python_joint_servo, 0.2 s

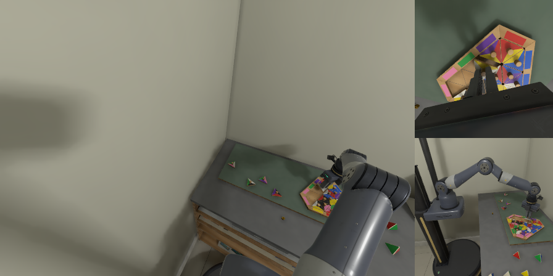R joints 18 72 38 0 71 -55, 668 -200 65, -1 1 -100, 60 -80 -1, 10. Torso joints 584. Base. Camera 18 190 768, 68 33 -66, 44 -90 0
arm.servo_j([0.321, 1.250, 0.671, 0.007, 1.232, -0.966])
arm.gripper.move(0.010)
torso.move(0.584)
base.move(0.000, 0.000, 0.000)

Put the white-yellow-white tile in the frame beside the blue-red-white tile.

arm.servo_j([0.322, 1.260, 0.660, -0.002, 1.227, -0.978])
arm.gripper.move(0.000)
